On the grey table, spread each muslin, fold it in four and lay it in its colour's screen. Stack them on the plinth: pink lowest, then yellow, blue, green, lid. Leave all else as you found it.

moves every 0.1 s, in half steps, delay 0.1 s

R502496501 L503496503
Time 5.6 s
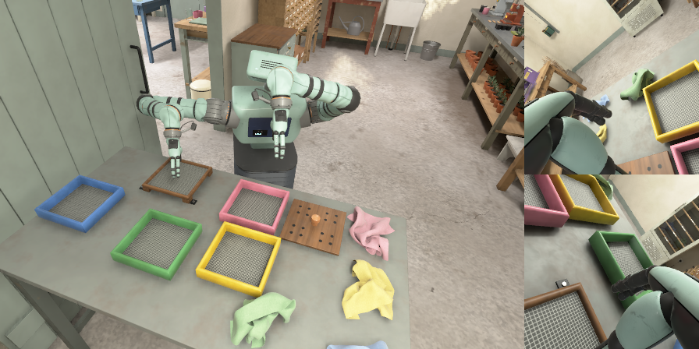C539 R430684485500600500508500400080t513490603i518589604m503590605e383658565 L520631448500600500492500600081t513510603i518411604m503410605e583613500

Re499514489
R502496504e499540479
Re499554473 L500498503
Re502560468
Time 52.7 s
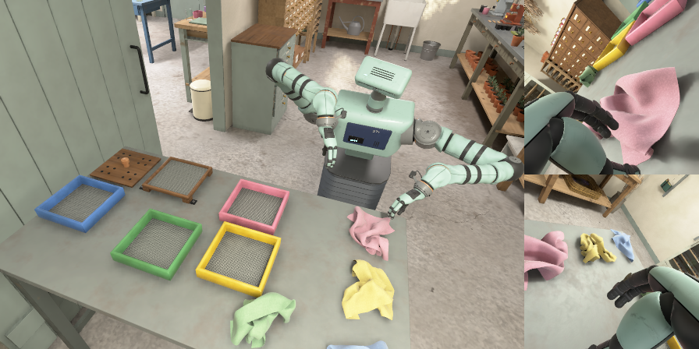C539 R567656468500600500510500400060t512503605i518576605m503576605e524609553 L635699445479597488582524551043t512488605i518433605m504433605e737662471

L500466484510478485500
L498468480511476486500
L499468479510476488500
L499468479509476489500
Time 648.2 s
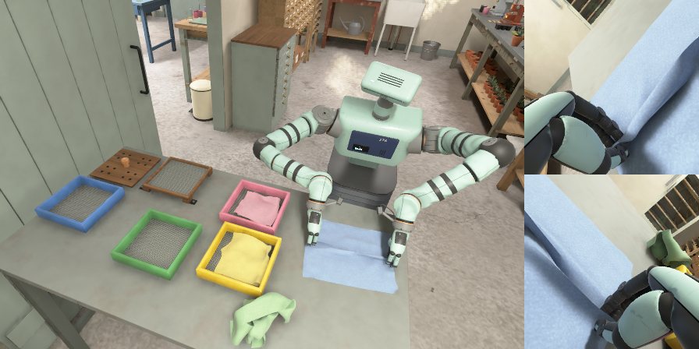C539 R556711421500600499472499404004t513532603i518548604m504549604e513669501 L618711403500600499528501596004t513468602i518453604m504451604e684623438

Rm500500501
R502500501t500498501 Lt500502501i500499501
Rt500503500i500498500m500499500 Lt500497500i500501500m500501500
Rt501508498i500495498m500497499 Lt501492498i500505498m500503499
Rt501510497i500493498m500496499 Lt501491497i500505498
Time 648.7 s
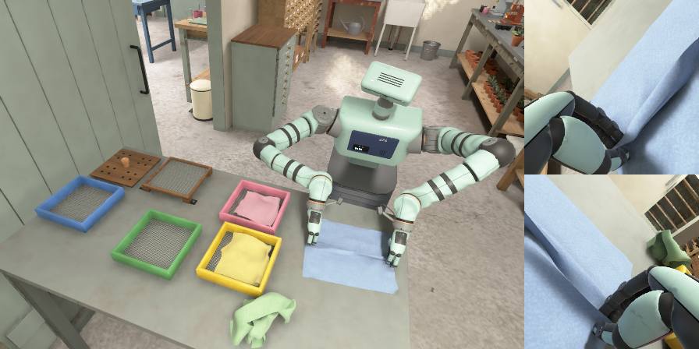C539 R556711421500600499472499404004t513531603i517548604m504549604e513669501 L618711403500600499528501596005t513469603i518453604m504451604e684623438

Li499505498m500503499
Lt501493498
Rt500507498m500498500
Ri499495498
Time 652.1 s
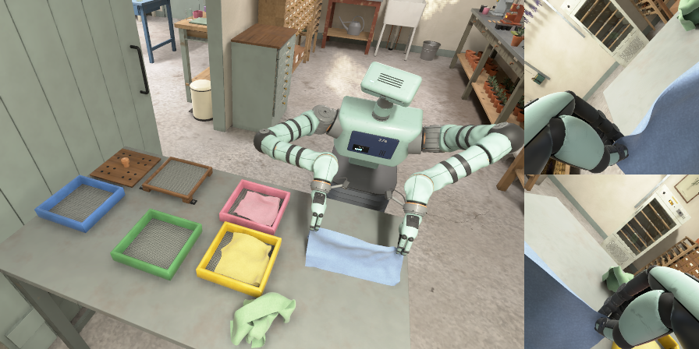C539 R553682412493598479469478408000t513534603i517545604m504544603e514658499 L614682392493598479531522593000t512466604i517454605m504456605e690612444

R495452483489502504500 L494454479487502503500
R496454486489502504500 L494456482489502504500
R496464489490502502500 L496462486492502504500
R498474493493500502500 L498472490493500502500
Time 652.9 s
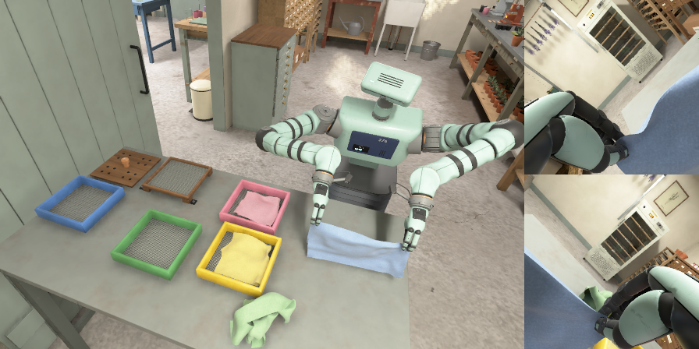C539 R551671408490595470468469410000t513534603i517545604m504544603e515655497 L612671386490595471531531590000t513466604i518455605m504456605e691611445

hold
hold
hold
hold
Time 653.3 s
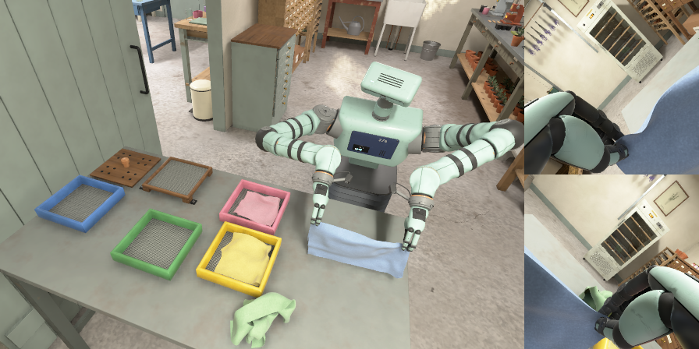C539 R551671408490595470468469411000t513534603i517545604m504544603e515655497 L612671386490595471531531590000t513466604i518455605m504456605e691611445

hold
hold
hold
hold
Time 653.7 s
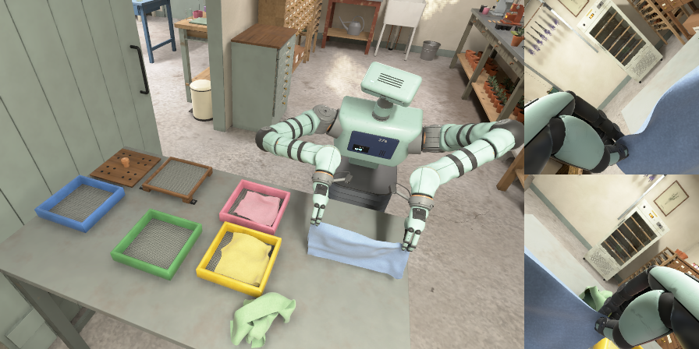C539 R551671408490595470468469410000t513534603i517545604m504544603e515655497 L612671386490595471531531590000t513466604i518455605m504456605e691611445

hold
hold
hold
R500502500 L500502500
R500508497497500500500 L498510496497502500500e489508494
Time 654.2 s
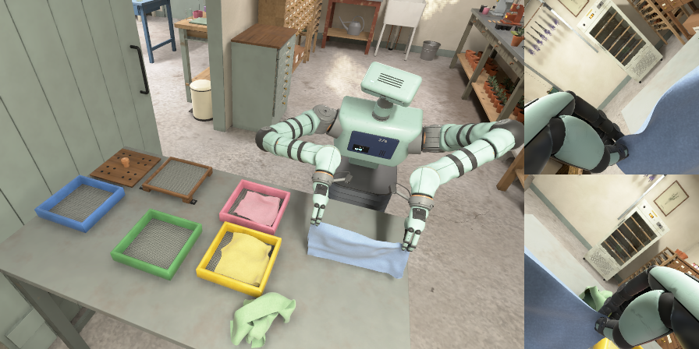C539 R551671408490595470468469411000t513534603i517545604m504544603e515655497 L612671386490595471531531590000t513466604i518455605m504456605e690611445

R499514492496500502500e503510497 L498516493496502502500
R499518492496500502500 L498518493495500503500
R503516503496500502500 L502518501493500502500
R506516515496500502500 L506518515494500501500
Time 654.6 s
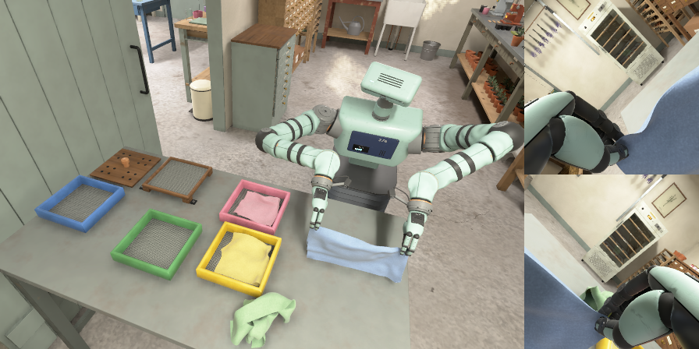C539 R551675406489594468469466411000t513534603i517545604m504544603e515657497 L611676385488594468531534589000t513466604i518455605m504456605e689613444

R506514521494500501500 L508514522496500502500
R507514523494500501500 L508512522496500502500
R508514525496500502500 L508514525496500502500
R510514526496500502500 L510514526496500502500
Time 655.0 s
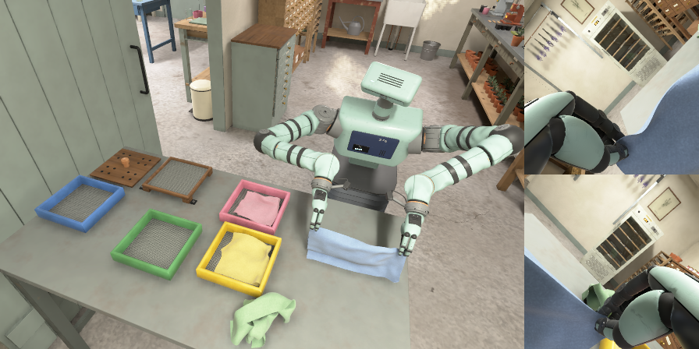C539 R552679409488593465469463413000t513534603i517545604m504544603e513659500 L613679388488593465531537587000t513466604i518455605m504456605e691614443

R510514526495500503500 L510514526496500502500
R510514526496500502500 L510514526494500501500
R508510522497500500500 L508512522496500502500
R506506515497500500500 L506508515
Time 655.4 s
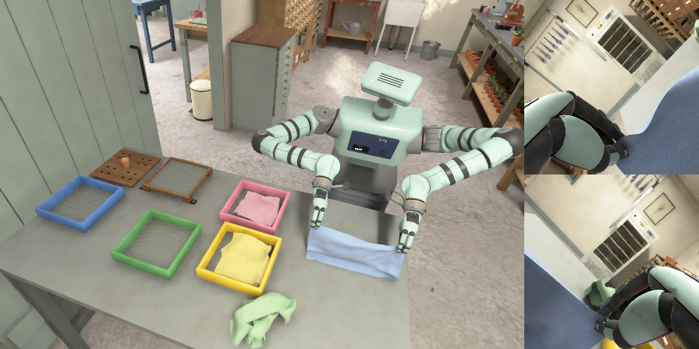C539 R554683415487591461470459414000t513534603i517545604m504544603e511662503 L615683394486591461531541586000t513466604i518455605m504456605e693616442

R504502508 L504502508
L502498504498500499500
hold
hold
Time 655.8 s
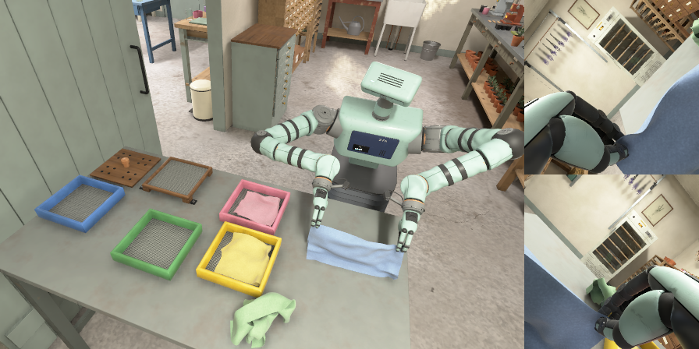C539 R554684416487591460470458414000t513534603i517545604m504544603e511663503 L615684395486591460531542585000t513466604i518455605m504456605e693616442

hold
hold
hold
hold
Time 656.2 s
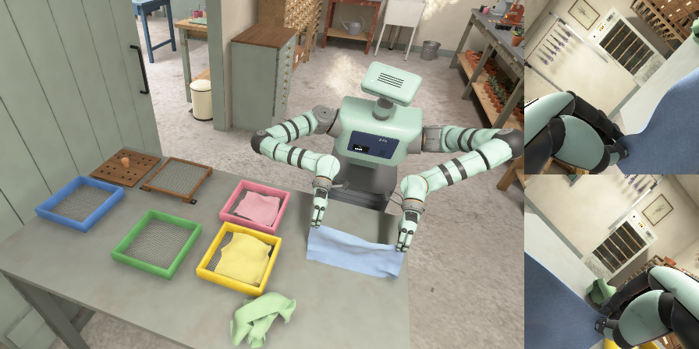C539 R554684416487591460470458414000t513534603i517545604m504544603e511663503 L615684395486591460531542585000t513466604i518455605m504456605e693616442

hold
hold
R502488504506500499500 L502486504506500499500e495490506
R502476507513500497500 L503474505513498497500
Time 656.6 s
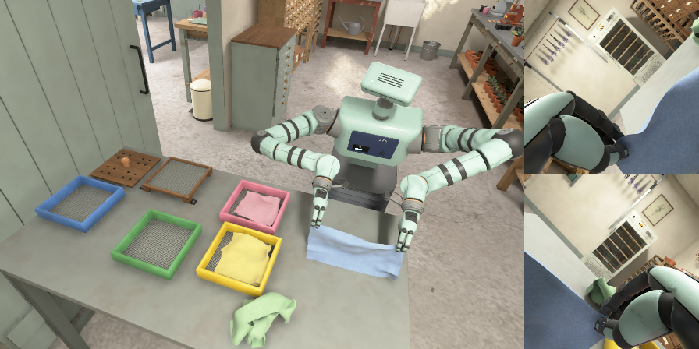C539 R555683416487592462470460414000t513534603i517545604m504544603e511662503 L615683395486591462531541586000t513466604i518455605m504456605e693615443

R501464508518500494500 L504464508518498494500
R502458510523500493500 L504458511523500490500
R507458516526500493500 L506458515528500491500e505478517
R509462520528500491500 L506462521528500491500e509492508
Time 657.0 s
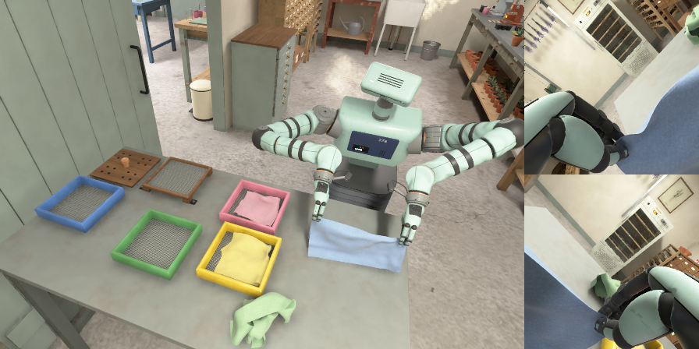C539 R555676419492597477468476408000t513535603i517545604m504544603e513654501 L616675398492597478532524592000t513466604i518455605m504456605e694609447

R508470519522500492500 L508472519522500492500
R504478514515500494500 L506480515515500494500
L501488508510500498500
R502494504503502500500 L502494504
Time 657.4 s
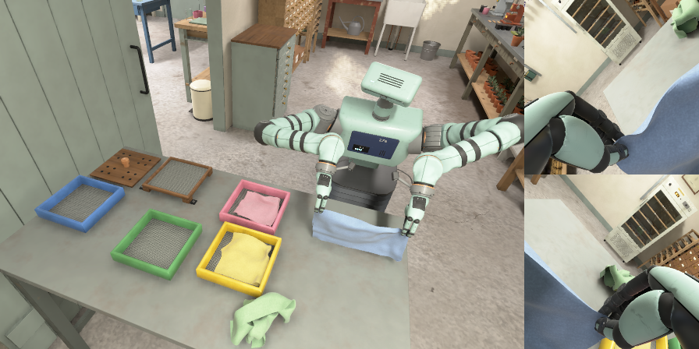C539 R556672422496599489467489406000t513535603i517545604m504544603e514649500 L617671401496599490533511594000t513466604i518455605m504456605e696608449

hold
hold
hold
R500496503
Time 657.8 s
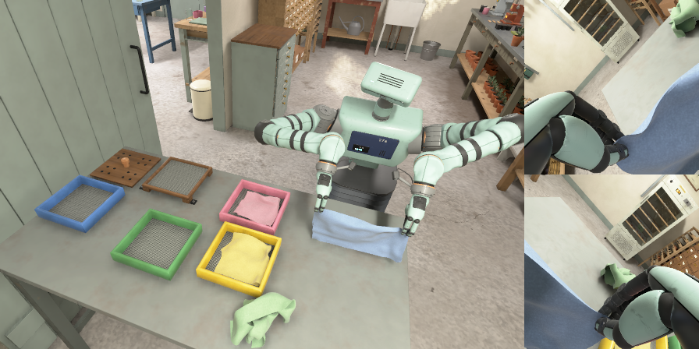C539 R556672422496599490467489406000t513535603i517545604m504544603e514649500 L617671401496599491533510594000t513466604i518455605m504456605e696608449

R502496504
R502496507 L502498507 B502500500
R504496511 L504498511 B505500500
R506498512 L506498512 B507500500
